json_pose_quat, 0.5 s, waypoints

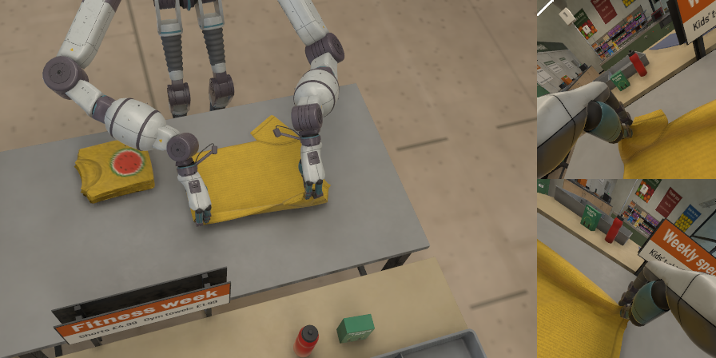R 890 -165 61, 22 0 -98, 98 0 22, 0, tips 21 47 153, 31 63 155, 6 61 154. L 914 184 128, 21 1 -98, -98 0 -21, 0, tips 20 -49 154, 30 -67 156, 5 -63 155. Base. Camera 1716 -312 1795, -46 20 -87, 27 96 7
{"right": {"position": [0.890, -0.165, 0.061], "rotation": [0.079, 0.702, 0.703, 0.078], "gripper": 0.000, "thumb": [0.021, 0.047, 0.153], "index": [0.031, 0.063, 0.155], "middle": [0.006, 0.061, 0.154]}, "left": {"position": [0.914, 0.184, 0.128], "rotation": [0.081, -0.703, 0.703, -0.070], "gripper": 0.000, "thumb": [0.020, -0.049, 0.154], "index": [0.030, -0.067, 0.156], "middle": [0.005, -0.063, 0.155]}, "base": [0.000, 0.000, 0.000]}

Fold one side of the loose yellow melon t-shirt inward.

{"right": {"position": [0.878, -0.167, 0.070], "rotation": [0.107, 0.699, 0.699, 0.113], "thumb": [0.025, 0.081, 0.137], "index": [0.028, 0.038, 0.143], "middle": [0.007, 0.050, 0.148]}, "left": {"position": [0.874, 0.184, 0.137], "rotation": [0.108, -0.699, 0.699, -0.108], "thumb": [0.026, -0.088, 0.136], "index": [0.028, -0.039, 0.143], "middle": [0.007, -0.050, 0.148]}}
